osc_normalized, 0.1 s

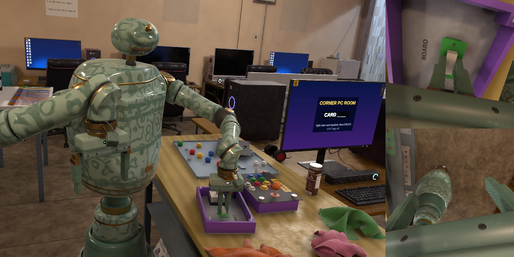R 274 -436 1110, 0 1 -100, -40 -92 -1, 110. L 458 -10 888, 0 0 -100, -87 -50 0, 13. Base. Camera 742 -1028 1463, -37 89 -27, 91 40 7

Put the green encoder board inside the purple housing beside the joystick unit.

[0.000, 0.000, 0.000, 0.000, 0.000, 0.000, -1.00, 0.002, 0.000, -0.037, 0.000, 0.000, 0.000, 1.00, 0.000, 0.000, 0.000]
